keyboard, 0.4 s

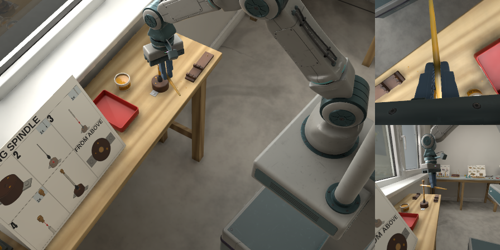R -74 1100 931, 5 99 -12, -88 -1 -47, 9. Base. Camera 1276, -1 83 56, 100 1 0

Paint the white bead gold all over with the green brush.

> d4 w2 x9
